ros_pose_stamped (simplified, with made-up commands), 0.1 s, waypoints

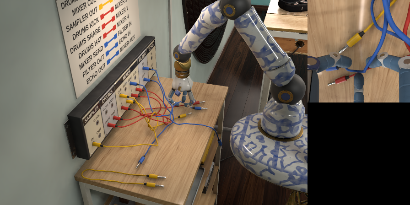R 472 -105 44, 0 -1 -100, 91 -42 1, 28, tips 0 -22 133, 19 11 133, -19 11 133. Base. Camera 90 1079 896, 33 -76 -56, -93 -37 -5
pose: {position: {x: 0.4721, y: -0.1050, z: 0.0440}, orientation: {x: 0.841, y: 0.540, z: 0.000, w: 0.003}}
gripper: {position: 0.0282}
thumb: {thumb_x: 0.0000, thumb_y: -0.0219, thumb_z: 0.1327}
index: {index_x: 0.0193, index_y: 0.0109, index_z: 0.1328}
middle: {middle_x: -0.0192, middle_y: 0.0112, middle_z: 0.1326}
base: {forward: 0.0000, left: 0.0000, turn_left: 0.000}

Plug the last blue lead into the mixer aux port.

pose: {position: {x: 0.4495, y: -0.1153, z: 0.0772}, orientation: {x: 0.913, y: 0.409, z: 0.001, w: 0.000}}
gripper: {position: 0.0296}
thumb: {thumb_x: 0.0000, thumb_y: -0.0221, thumb_z: 0.1331}
index: {index_x: 0.0190, index_y: 0.0112, index_z: 0.1324}
middle: {middle_x: -0.0202, middle_y: 0.0111, middle_z: 0.1327}
base: {forward: 0.0002, left: 0.0000, turn_left: 0.000}
